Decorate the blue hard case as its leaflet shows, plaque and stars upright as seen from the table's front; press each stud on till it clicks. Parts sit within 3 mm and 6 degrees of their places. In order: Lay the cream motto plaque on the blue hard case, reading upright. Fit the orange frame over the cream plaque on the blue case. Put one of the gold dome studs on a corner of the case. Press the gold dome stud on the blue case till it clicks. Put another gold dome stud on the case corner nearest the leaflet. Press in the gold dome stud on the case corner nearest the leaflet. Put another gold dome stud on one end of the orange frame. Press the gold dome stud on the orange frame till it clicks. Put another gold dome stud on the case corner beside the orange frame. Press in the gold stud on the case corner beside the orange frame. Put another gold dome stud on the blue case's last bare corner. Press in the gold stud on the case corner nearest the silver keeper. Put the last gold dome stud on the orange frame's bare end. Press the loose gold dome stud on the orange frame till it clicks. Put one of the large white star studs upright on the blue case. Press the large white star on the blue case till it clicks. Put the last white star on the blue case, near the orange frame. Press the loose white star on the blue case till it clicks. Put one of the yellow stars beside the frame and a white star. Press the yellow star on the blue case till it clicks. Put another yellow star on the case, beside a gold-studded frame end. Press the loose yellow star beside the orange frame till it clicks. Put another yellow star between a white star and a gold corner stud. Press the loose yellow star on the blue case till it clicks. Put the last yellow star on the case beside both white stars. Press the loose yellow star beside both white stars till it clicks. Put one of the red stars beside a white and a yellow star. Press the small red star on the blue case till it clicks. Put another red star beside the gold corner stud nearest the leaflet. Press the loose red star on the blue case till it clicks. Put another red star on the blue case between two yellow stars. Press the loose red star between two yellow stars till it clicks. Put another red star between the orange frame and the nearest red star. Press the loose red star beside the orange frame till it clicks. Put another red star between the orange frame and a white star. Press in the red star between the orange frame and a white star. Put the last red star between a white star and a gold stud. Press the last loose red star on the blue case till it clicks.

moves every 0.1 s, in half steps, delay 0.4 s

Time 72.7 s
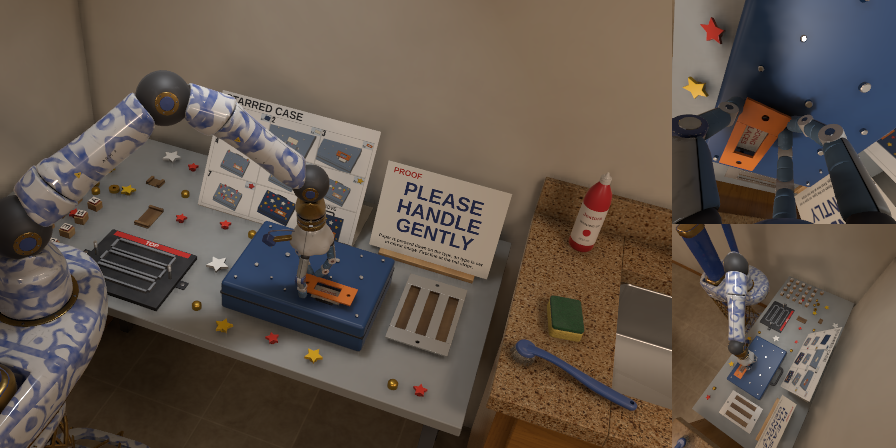C539 R512774545509600503534494594036t500444647i508507647m491507647e439667537

hold
Rt500491499i503501500m497501500
hold
Rt500491499
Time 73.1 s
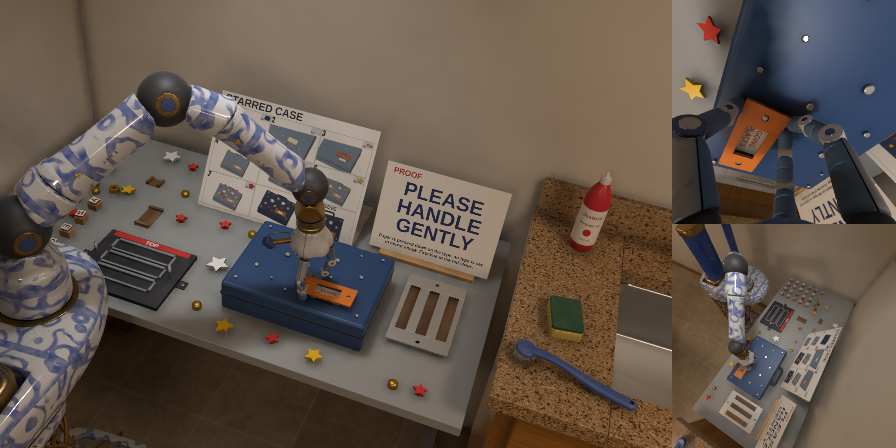C539 R512776545509599504534493594036t500444647i508507647m491507647e439667537

Rt500494499i502502500m498502500
Rt500497500i503501500m497501500
hold
Ri503500500m497500500
Rt500499501i503500500m497501500
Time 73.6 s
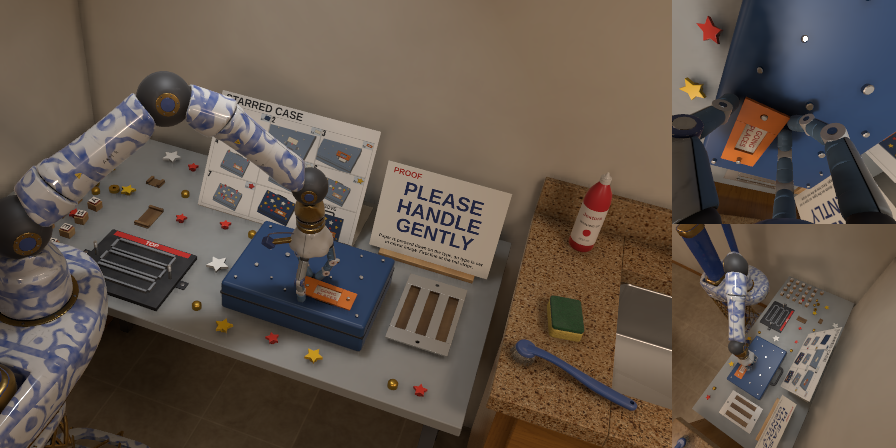C539 R512776545509599504534493594045t500436646i510508647m489508647e439667537

Ri503501500
Rt500498501i503501500m497501500
Rt500498500m497501500
Ri503501500m497501500
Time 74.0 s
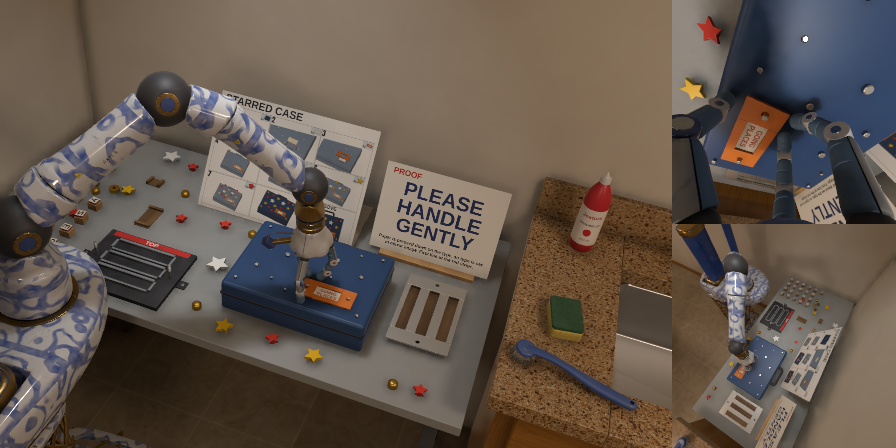C539 R512776545509599504534493594051t500433646i514509647m486509647e439667537

R500498500i503502500m497502500
R500488500i503502500m498501500
R500476500
R500468500
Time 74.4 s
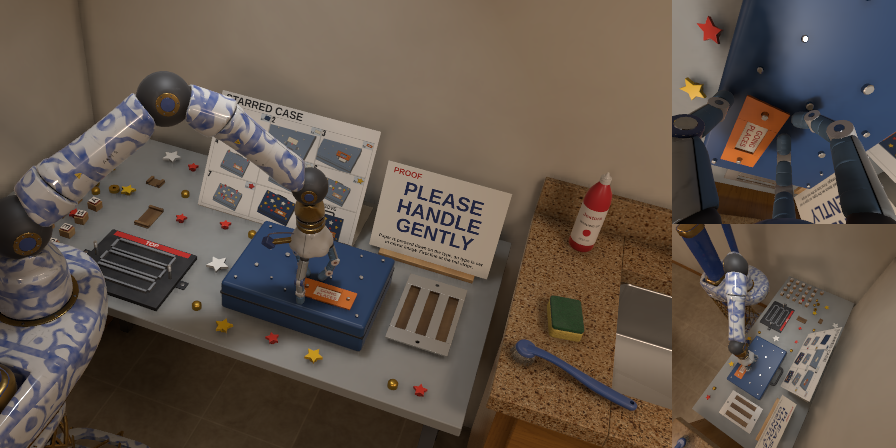C539 R512776545509599504534493594057t500430647i517510647m483510647e439667537

R500464500
R500476500
hold
hold
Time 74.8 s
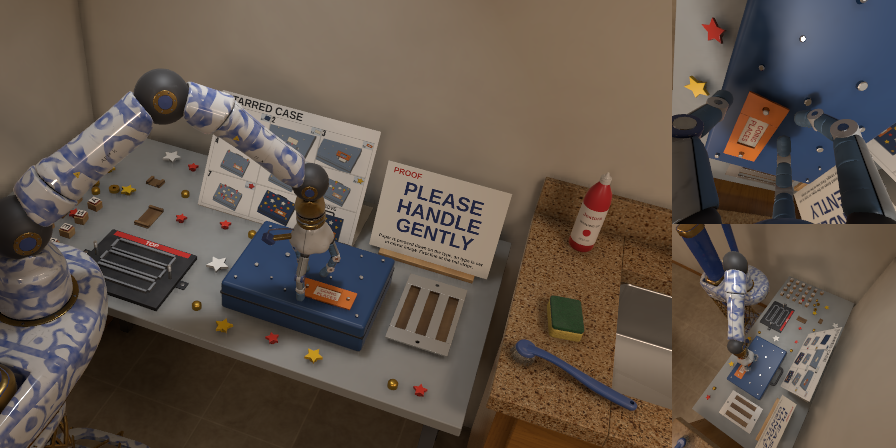C539 R512772545509599504534493594061t500430647i520511647m480511647e439666537

hold
R494480499500502500500t500512500i504502500m496502500
R488462497500504500500t500517500
R462468486500512503500t500520500m497502500
R434484472501522504500t500515500
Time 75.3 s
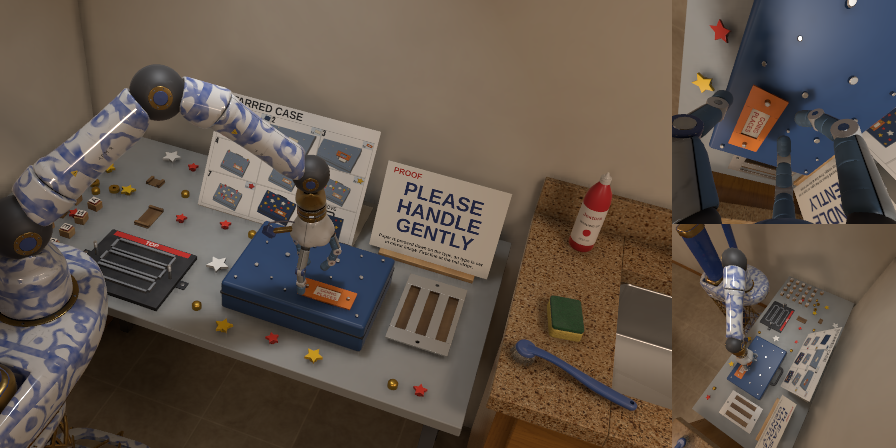C539 R512768545509599504534493594061t500430647i520512647m480511647e437664536

R407502463501534504500t500512500
R389516459500546507500t500512500
R379524469499552508500t500512500e440464507
R375528484499556508500t500513500
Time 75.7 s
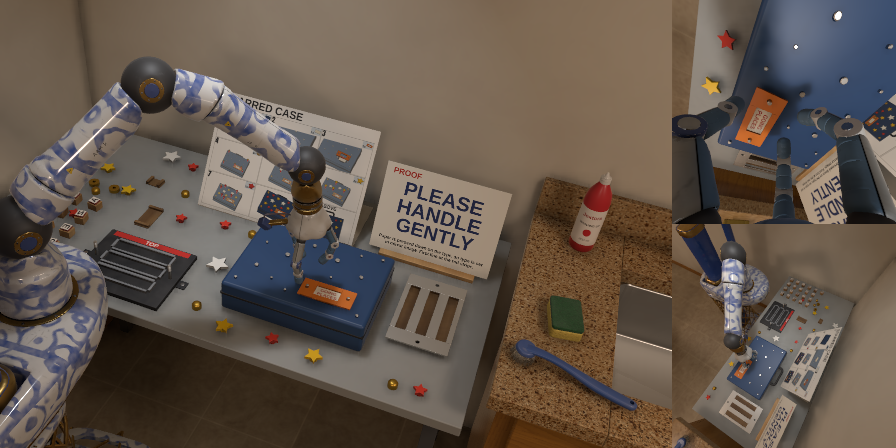C539 R508763544509600504539493592056t500446647i523513647m477513647e433659535

R371530502499558508500t500507500i499499500m501500500
R378532515499554508500t500503499i495497498m505497498
R392550519499550508500t500503500i499500500m499500500
R416568518498542507500t500503499i499500499m501499499
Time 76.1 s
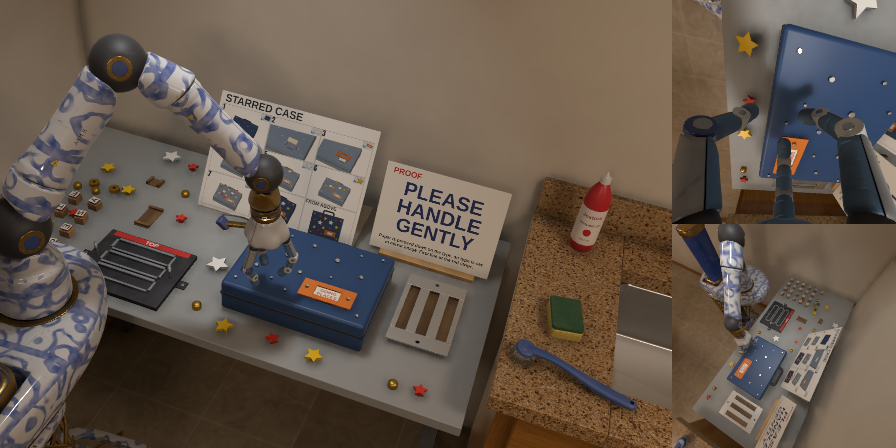C539 R485765536507600503566494575046t500461647i524514647m477513647e420649534

R447576513499532506500t500506499i496498499m504498499
R472572506501520504500t500503500i502501501m498501501
R488554501500510503500
R496538501
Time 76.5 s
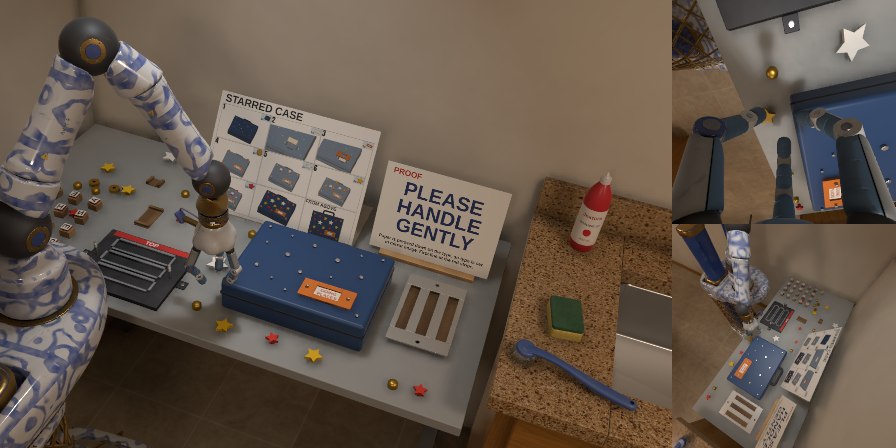C539 R458774539503600501591497542037t500469647i521512646m479512646e410645537

R498518501i502501500
hold
hold
R497512500t500503500i497498500m503498500
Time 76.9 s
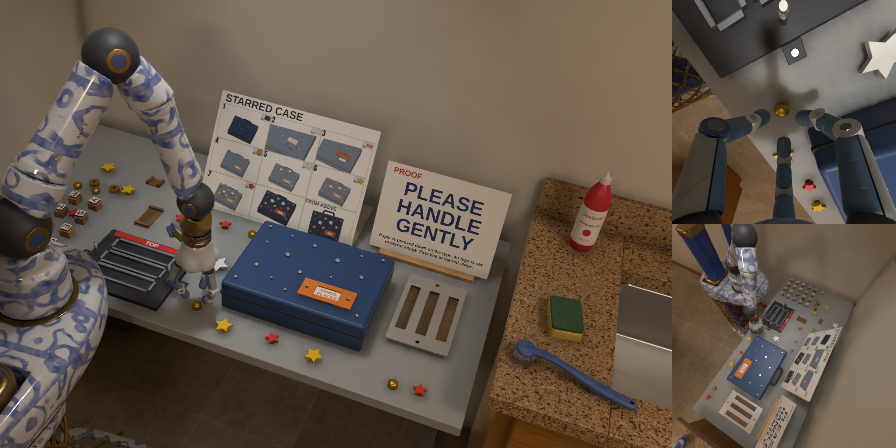C539 R451789540500600500597500526035t500473646i522513647m478512647e417653543

R496522498t500505500i496497500m505497500
R498522497t500505500m505497500
R499518498t500505500i495497500m505497500
R498510501t500505500i495498500m505497500
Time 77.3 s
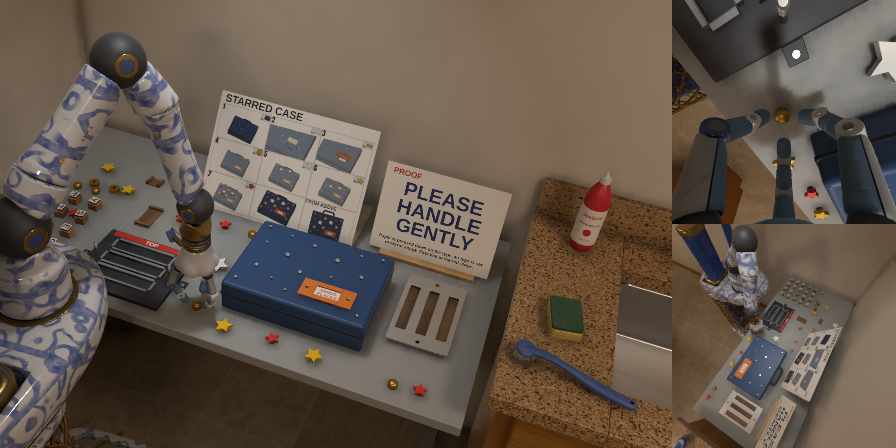C539 R450791540500600500597500526038t500473647i523514647m477513647e419654544

Rt500505500i495498500m505497500
Rt500505500i495497500m506497500
Rt500505500i495497500m506497499
R500500500t500502499i497498498m504498498
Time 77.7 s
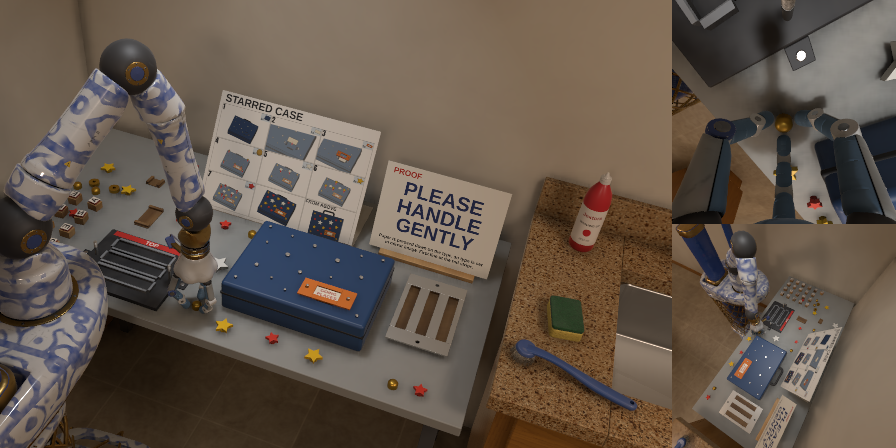C539 R450796540500600500597500526027t500479647i519511647m481510647e424657543

Rt500503498i496498497m505497497
R500496500
R501472502
R505444504m504498498
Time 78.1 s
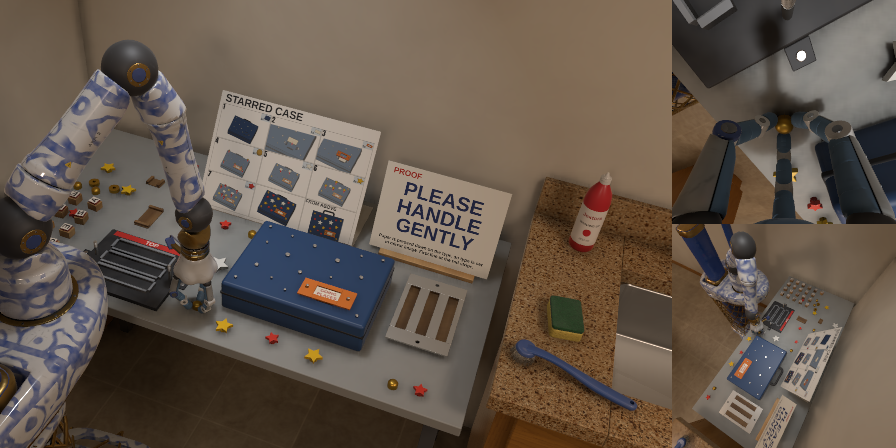C539 R450796540500600500597500526019t500483647i515509648m485508648e424657543

R514416505500504500500
R528400504500508500500e421456495
R550408507500510500500
R571430514498510501500
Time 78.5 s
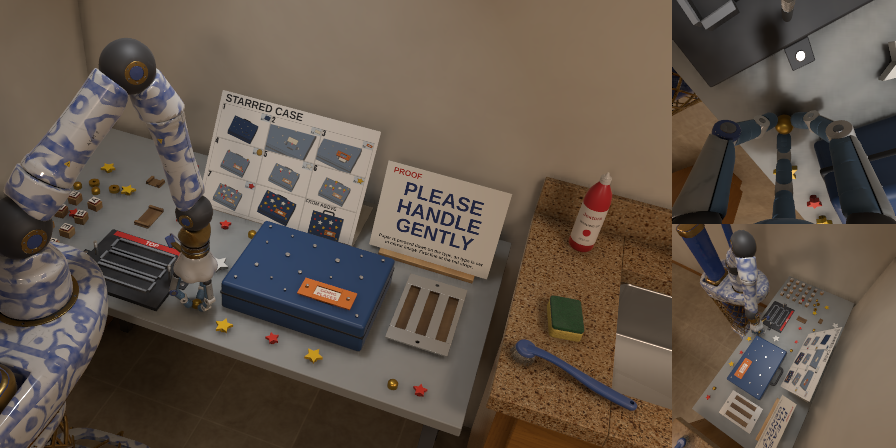C539 R450794540500600500597500526018t500483647i515509646m486508647e422655543

R578462514497508500500
R568490511
R543512507500502500500
R518524504
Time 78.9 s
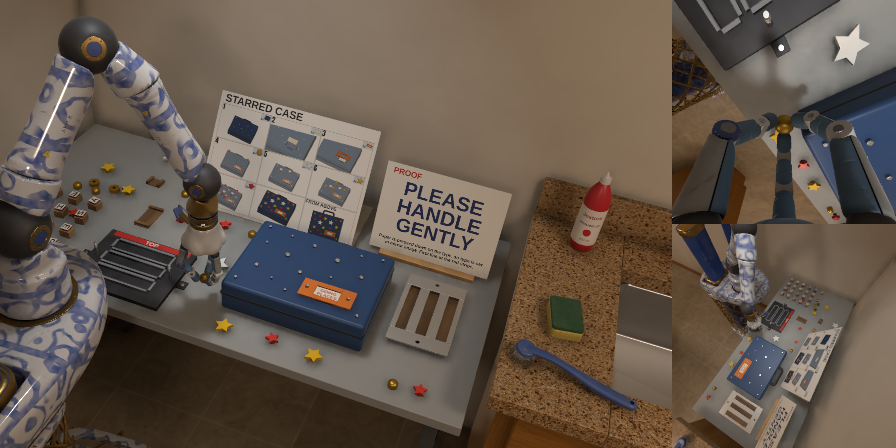C539 R456774542500600501598500521019t500483647i515509646m486508647e408647541

R506518501
hold
hold
hold
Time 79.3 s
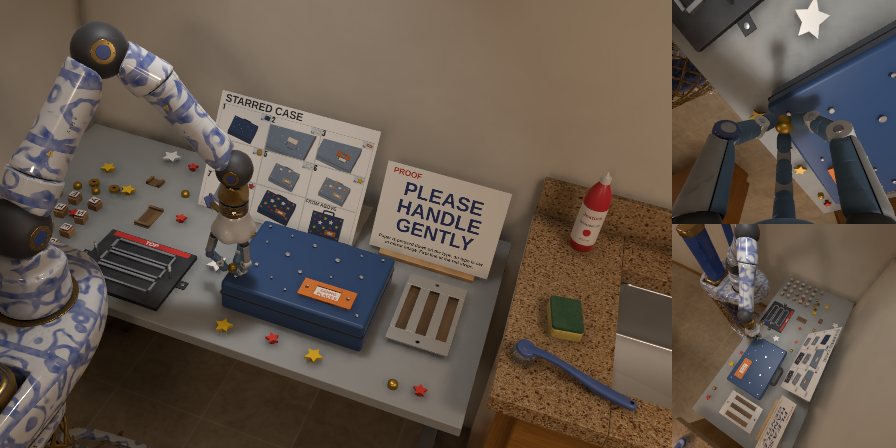C539 R470771544499600500599501517019t500483647i515509646m486508647e412651545

R500502503
R499504506
R501504504i497498499m504497498
R501506502
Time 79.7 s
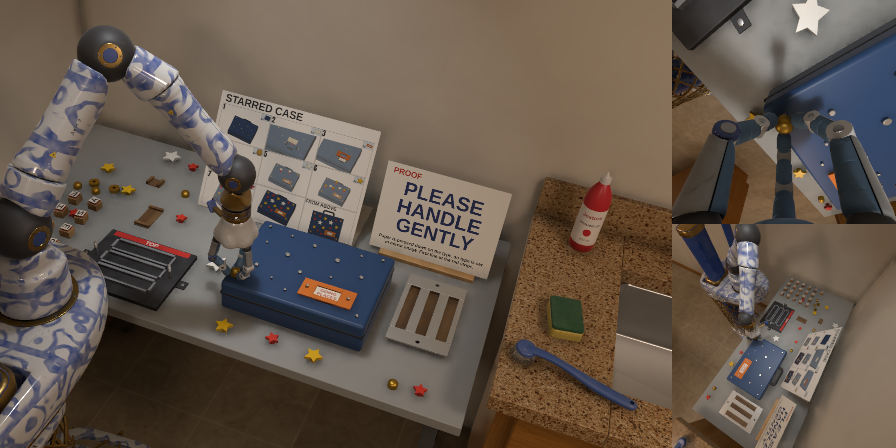C539 R470773544500600500599500517019t500483647i515509646m486508647e414652545

R500506500
R500506500
R500508500
R500508500
